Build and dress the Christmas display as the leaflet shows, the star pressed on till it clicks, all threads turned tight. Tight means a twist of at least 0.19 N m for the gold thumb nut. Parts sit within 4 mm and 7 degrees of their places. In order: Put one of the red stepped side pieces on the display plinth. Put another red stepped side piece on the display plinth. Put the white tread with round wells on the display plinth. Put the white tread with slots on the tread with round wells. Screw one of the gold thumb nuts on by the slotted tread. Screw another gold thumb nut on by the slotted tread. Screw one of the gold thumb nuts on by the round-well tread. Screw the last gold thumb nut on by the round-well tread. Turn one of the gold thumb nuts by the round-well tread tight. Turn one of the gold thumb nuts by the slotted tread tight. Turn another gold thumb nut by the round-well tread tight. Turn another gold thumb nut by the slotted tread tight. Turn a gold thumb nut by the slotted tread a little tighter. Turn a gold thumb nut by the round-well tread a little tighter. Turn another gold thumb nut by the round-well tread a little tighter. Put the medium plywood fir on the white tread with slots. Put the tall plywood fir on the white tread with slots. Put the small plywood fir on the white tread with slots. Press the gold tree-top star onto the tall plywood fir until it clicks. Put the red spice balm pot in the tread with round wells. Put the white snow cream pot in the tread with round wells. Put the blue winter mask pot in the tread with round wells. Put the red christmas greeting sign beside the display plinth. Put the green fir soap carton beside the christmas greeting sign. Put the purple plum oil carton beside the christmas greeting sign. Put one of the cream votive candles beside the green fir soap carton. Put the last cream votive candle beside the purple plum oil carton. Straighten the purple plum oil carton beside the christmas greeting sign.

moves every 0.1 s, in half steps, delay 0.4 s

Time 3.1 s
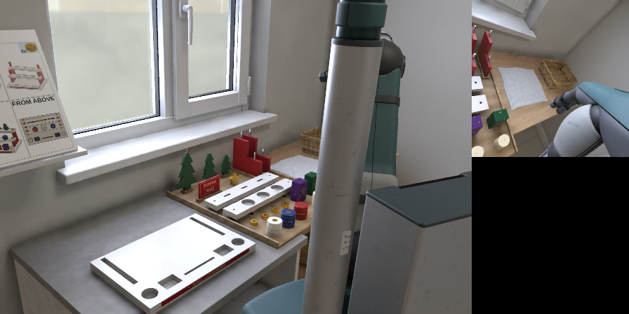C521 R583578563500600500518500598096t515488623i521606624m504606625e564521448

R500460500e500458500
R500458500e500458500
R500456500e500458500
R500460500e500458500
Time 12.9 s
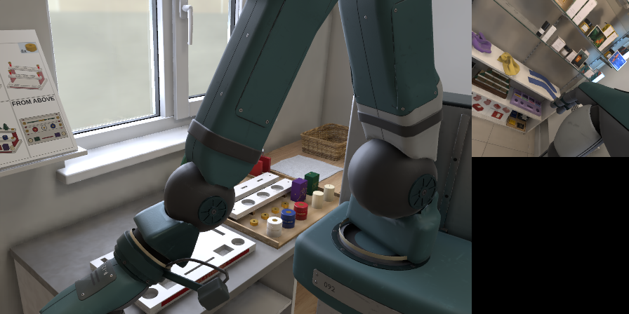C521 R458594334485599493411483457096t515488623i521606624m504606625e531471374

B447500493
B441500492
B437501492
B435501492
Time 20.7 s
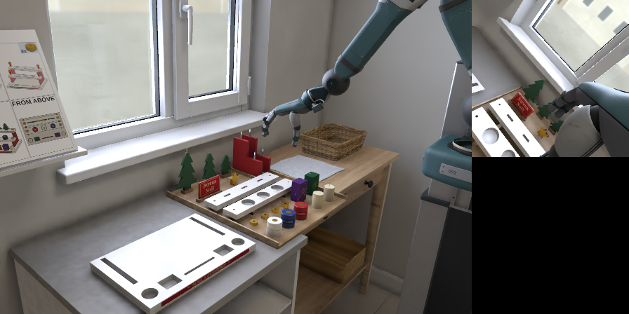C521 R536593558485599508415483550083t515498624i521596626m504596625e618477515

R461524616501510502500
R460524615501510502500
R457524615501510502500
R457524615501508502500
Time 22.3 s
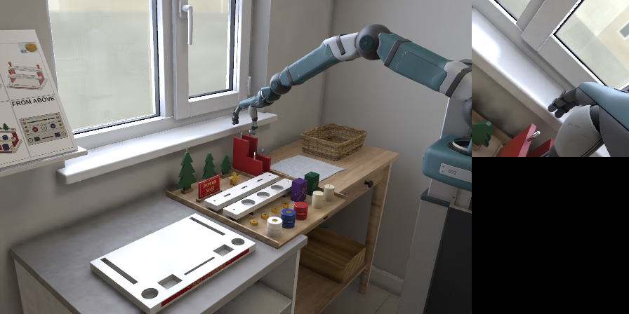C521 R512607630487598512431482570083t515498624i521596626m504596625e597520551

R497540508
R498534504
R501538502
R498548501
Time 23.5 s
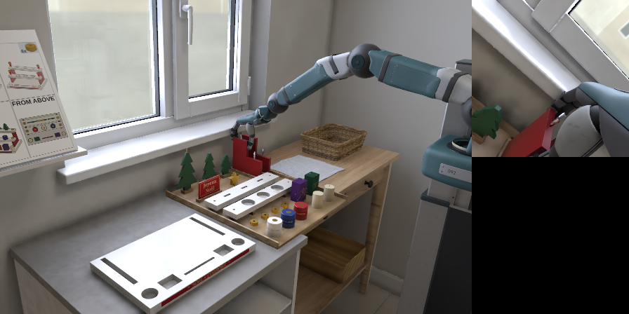C521 R510624633487598513431481570065t515505624i521588626m504583625e594534554

Rt501513500i499490500m500497500
Rt501514499i499489500m500497500
Rt501515499i500488500
Rt501516499i500487500
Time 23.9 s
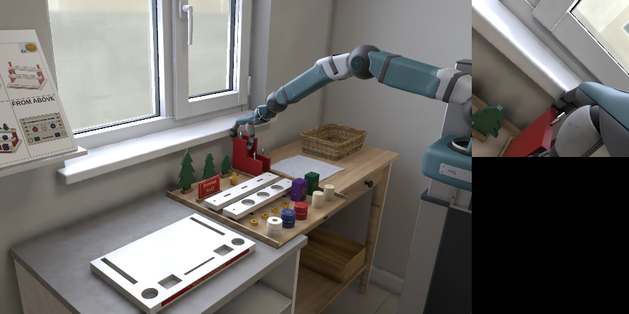C521 R510624633488598512431482570065t515507624i521589625m504585625e594534554

Rt502517499m500499500
R501496502t502518498i499486499m500499499
hold
Rt502520498i499484499m500498499
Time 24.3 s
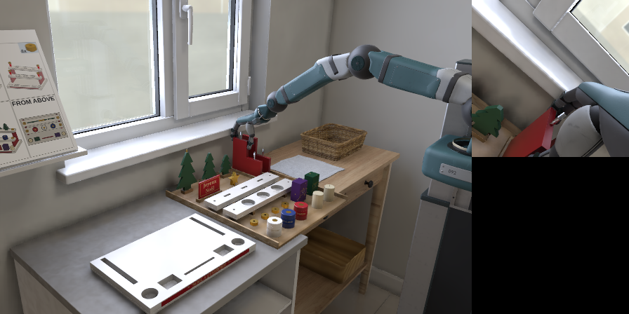C521 R510624633488598512431483570062t515508625i522589625m504581625e594534554

hold
Rt502522498i499482499
R500496500t502523497m500499500
R500476500t502524497i499481499m500499500
R505454496t503525497i499480499
R521436482t503524497m500499500
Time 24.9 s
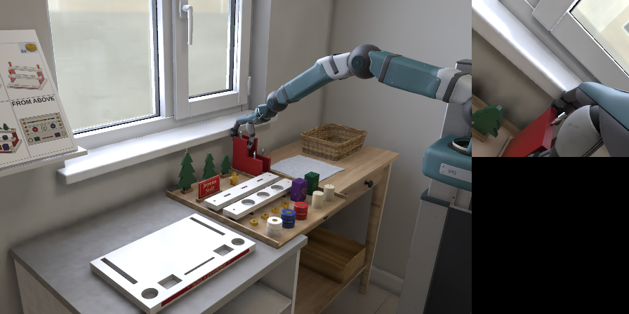C521 R511624633488599512431483570060t515509624i521589625m504579624e594534554

R539428466t503522497i499482499
R559434449501500502500t503520498m500501501
R572448437501502502500t502519498i499483499
R580464428501502502500t502517498i500484499
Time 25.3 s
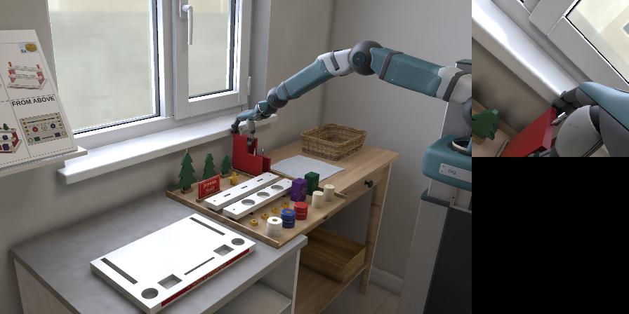C521 R511619633488598512431482570059t515510624i521589625m504578624e595530553

R585476424503502503500i500484500m500501500
R588482421504502505500t502516499i500485500
R588482421503502503500t502515499m500501500
R586482422503502503500
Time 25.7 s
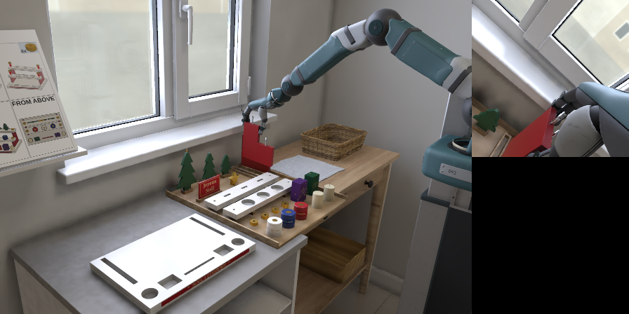C521 R525604621486598514432480570060t515510624i521590625m504579625e605502544

R580484427504502502500t502516499i499484500
R551492455t502518499i499483500
R518498484499500498500t502521498i499480499m500497500
Rt502523497i499479498m500496499
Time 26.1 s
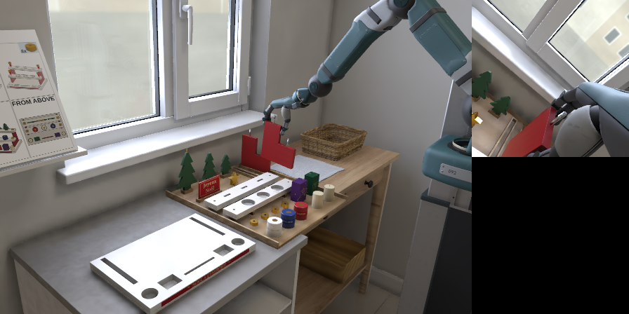C521 R543599604482597518434474570060t515510624i522590625m504580625e615487534

Rt502524496i499478498m500496499
Rt502523497i499480499
Rt502521497i499481499m500501500
Rt502519498i499483499
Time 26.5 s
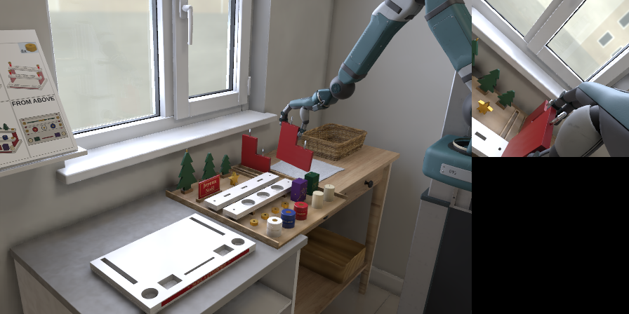C521 R552598596481596520434473570059t515510625i522589625m504578625e619483531

R501502502t502517498i499484499
Rt502516499m500502501
R502500499t502515499i499485500
hold
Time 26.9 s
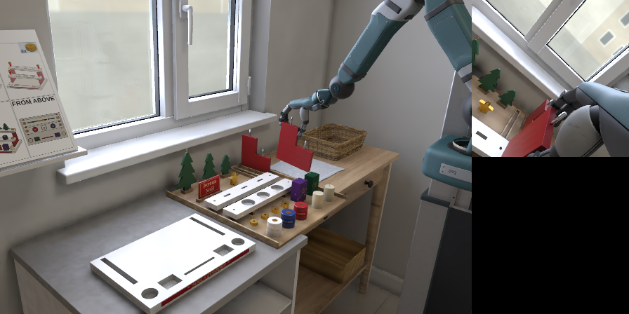C521 R552598596481596519434473570058t515510624i522589625m504576624e619483531

Ri499484500
Rt502517498i499483499m500499499 B501500500
Rt502518498 B506500500
Rt502519498i499482499 B512500500
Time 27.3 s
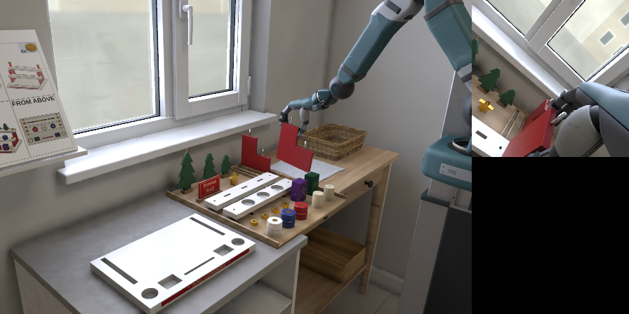C521 R552598596481596519434473570060t515509625i521589625m504578625e619483531

B519500499
Ri500484499 B526500499
B532500499
B537500499
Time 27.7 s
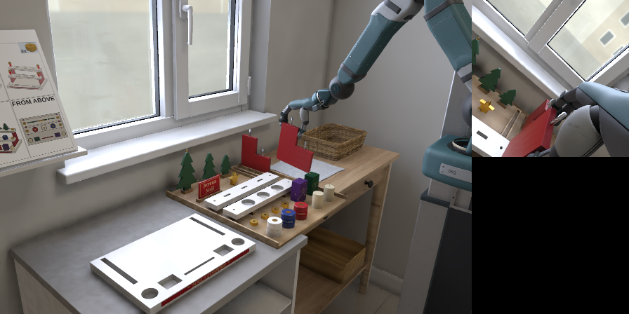C521 R552598595481596519434473570059t515509624i521589625m504577624e618483530

B543500499
Rt502518499i499484500 B548500499
B552500499
B557500499
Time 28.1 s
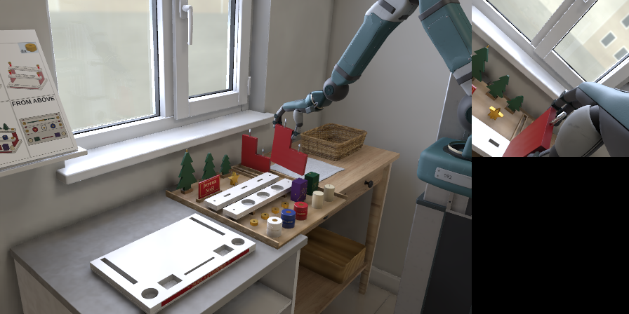C521 R544598587481596519434473570059t515509624i521589625m504577624e611483522

B561500498
Rt502519498i499481499 B564500498
Rt502520497 B567500499
B570500499
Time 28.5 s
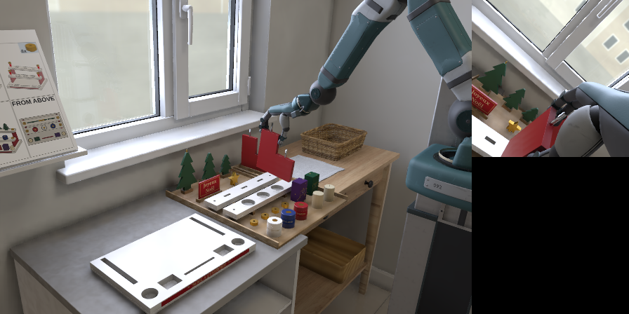C521 R531598572481596519434473570059t515509625i522589625m504577624e597483507

B571500499
Rt502519498i499482499 B572500498
Rt502518498i499483499 B572500498
Rt502516499i499484500m500501501 B572500498
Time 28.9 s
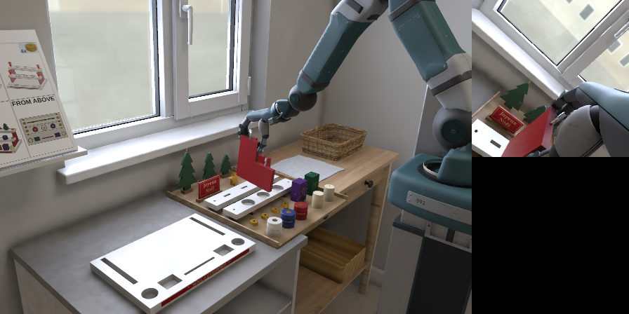C521 R513598551481596519434473571059t515510625i521590625m504577624e579483486

B571500499
Rt502515499 B570500499
Rt502516499i499483500 B569500499
Rt502519498i499482499m500499499 B566500499
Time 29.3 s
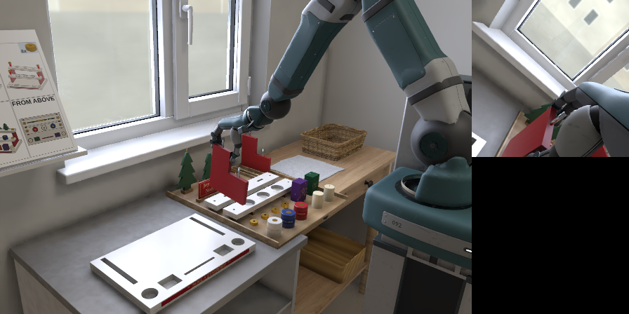C521 R492598528482596520435473571059t515510624i521590625m504577624e558483463

Rt502520498 B562500499
Rt502522498i499481499m500498500 B559500499
Rm500499500 B555500499
B550500499
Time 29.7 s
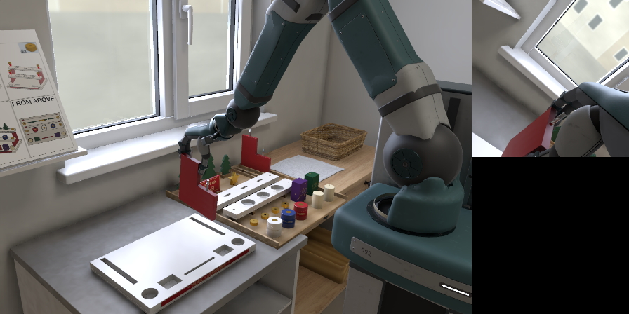C521 R472598506482596520435473571060t516509624i521589625m504578625e537483440

Rt501521498i500482499 B545500499
B540500499
Rt501519498i500483499m500501500 B535500499
B529500499
